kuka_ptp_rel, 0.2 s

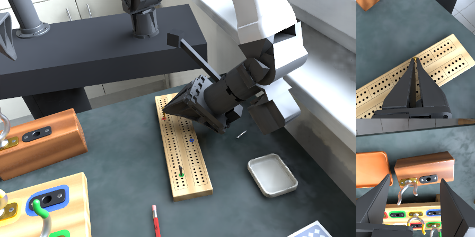R joints 53 30 71 76 92 54, 267 31 192, 5 2 -100, 1 100 2, 75. L joints -27 48 101 69 64 29, 307 320 49, -29 -64 -71, -91 42 -1, 4. Camera 755 307 425, -74 5 -67, 15 99 -9

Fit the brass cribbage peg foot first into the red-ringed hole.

L: PTP_REL {A1 0.00, A2 0.74, A3 0.00, A4 -0.17, A5 0.19, A6 0.00}
L: GRIP(0.0)
